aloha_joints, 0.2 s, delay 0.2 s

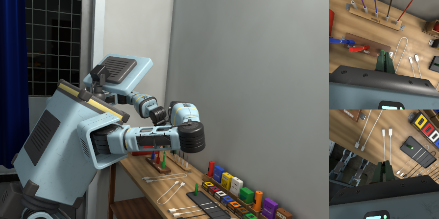R joints 136 53 -91 120 -75 96 -151, 426 -230 202, 0 0 -100, 63 -78 0, 9. L joints 134 7 -102 95 84 -78 87, 518 -36 140, 34 0 -94, -4 -100 -1, 3. Torso joints 377. Base. Camera -399 -1254 678, 58 79 -21, 82 -57 9
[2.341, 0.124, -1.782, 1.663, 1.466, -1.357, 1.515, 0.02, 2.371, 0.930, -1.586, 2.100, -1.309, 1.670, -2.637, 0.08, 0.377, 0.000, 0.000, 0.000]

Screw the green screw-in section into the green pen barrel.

[2.328, 0.124, -1.789, 1.665, 1.449, -1.348, 1.522, 0.00, 2.371, 0.930, -1.586, 2.100, -1.309, 1.670, -2.637, 0.00, 0.378, 0.000, 0.000, 0.000]
